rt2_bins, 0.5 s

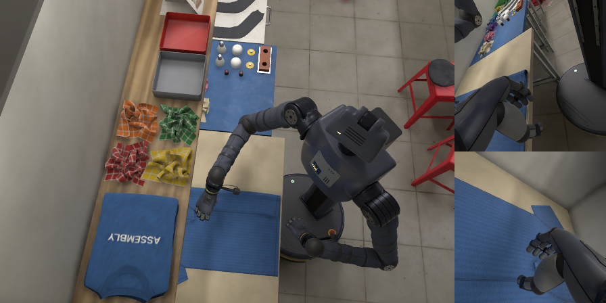R 526 -180 97, 0 0 -100, 86 52 0, 46, tips 15 16 125, 21 77 125, 4 77 125, -13 77 122, -28 79 109. L 242 109 85, 0 0 -100, 28 96 0, 42, tips 15 -19 124, 21 -76 125, 4 -76 125, -12 -76 122, -28 -78 109. Base. Camera 717 209 1784, -23 -32 -92, -83 55 1

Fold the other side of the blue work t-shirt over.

0 128 128 128 128 128 128 133 128 128 128 128 128 128 128 128 128 128 128 128 128 128 128 128 128 128 128 128 128 143 128 128 128 128 128 128 128 128 128 128 128 128 128 128 128 128 128 170
